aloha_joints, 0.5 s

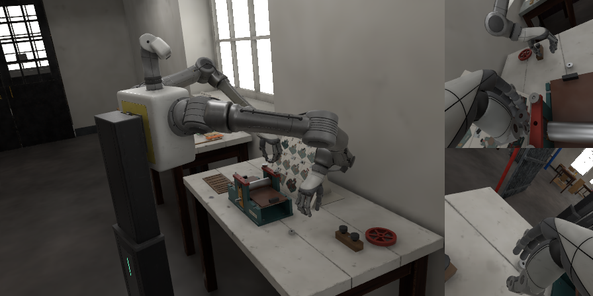R joints 57 67 -89 81 -74 87 24, 454 -402 104, 0 0 -100, -100 5 0, 38, tips 14 24 134, 25 78 135, 7 78 135, -12 78 131. L joints 101 31 -121 94 -52 9 155, 544 -89 223, -1 0 -100, -26 97 0, 18, tips 16 -34 134, 25 -68 136, 6 -67 135, -11 -64 132. Torso joints 854. Base. Camera -524 -1203 794, 56 77 -31, 79 -61 -11
[1.765, 0.541, -2.111, 1.632, -0.912, 0.149, 2.713, 0.17, 0.016, -0.034, 0.134, 0.025, -0.068, 0.136, 0.006, -0.067, 0.135, -0.011, -0.064, 0.132, 0.998, 1.165, -1.552, 1.409, -1.299, 1.527, 0.414, 0.37, 0.014, 0.024, 0.134, 0.025, 0.078, 0.135, 0.007, 0.078, 0.135, -0.012, 0.078, 0.131, 0.854, 0.000, 0.000, 0.000]

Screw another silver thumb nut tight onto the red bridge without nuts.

[1.753, 0.534, -2.101, 1.612, -0.907, 0.163, 2.703, 0.03, 0.015, -0.050, 0.129, 0.024, -0.056, 0.132, 0.006, -0.063, 0.134, -0.012, -0.064, 0.132, 0.997, 1.157, -1.553, 1.386, -1.297, 1.531, 0.398, 0.36, 0.014, 0.023, 0.134, 0.025, 0.078, 0.135, 0.007, 0.078, 0.135, -0.012, 0.078, 0.131, 0.854, -0.109, 0.068, 0.003]
